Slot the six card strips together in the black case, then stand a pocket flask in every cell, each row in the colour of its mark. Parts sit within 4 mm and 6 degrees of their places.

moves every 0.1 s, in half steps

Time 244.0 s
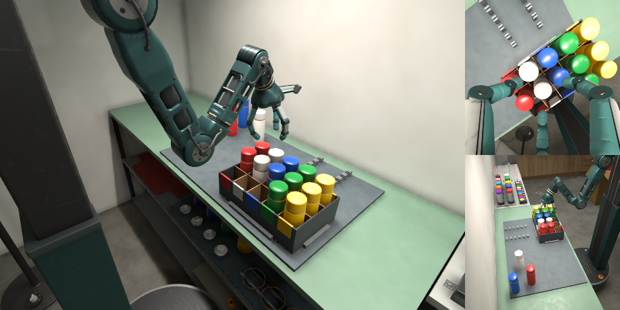C531 R529590437515599494453502412075t500454652i540523652m460523652e474580398

R470498521527534526500
R480500515518522518500
R490500506508512511500
R496500503
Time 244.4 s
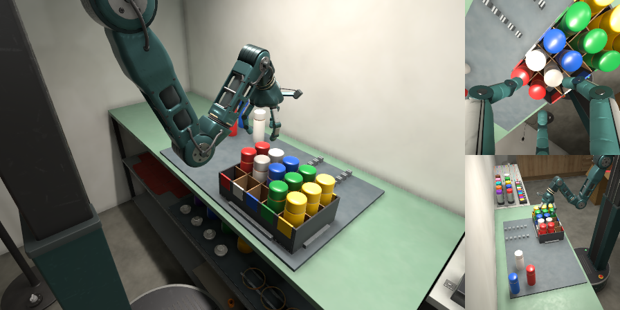C531 R526590440503600504440505420075t500454652i540523652m460523652e474580398

hold
hold
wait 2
B500500494
B500500484
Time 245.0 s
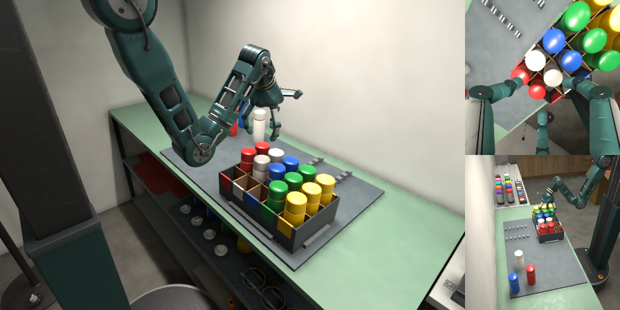C531 R526590440503600504439505421075t500454652i540523652m460523652e475579398

B500500470
R501500498 B500500458
R502500496 B500500447
B500500438
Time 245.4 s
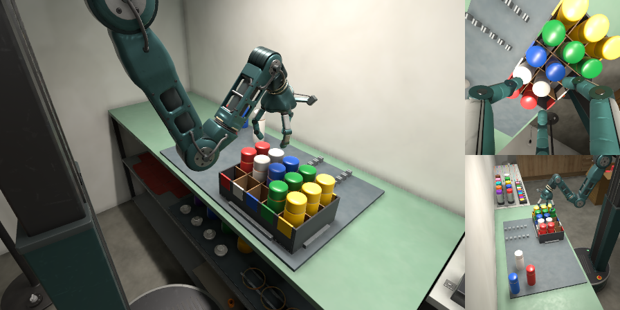C531 R534590427503600503430505429075t500454652i540523652m460523652e477579393

B500500430
B500500424
B500500419
R501500498 B500500417
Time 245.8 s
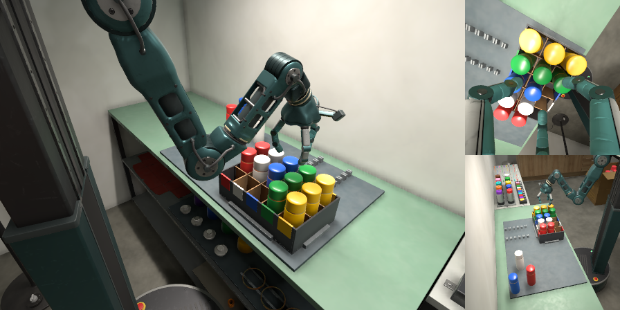C531 R545590404504600502416505446075t500454652i540523652m460523652e482579384

B500500418
B500500419
B500500422
B500500427
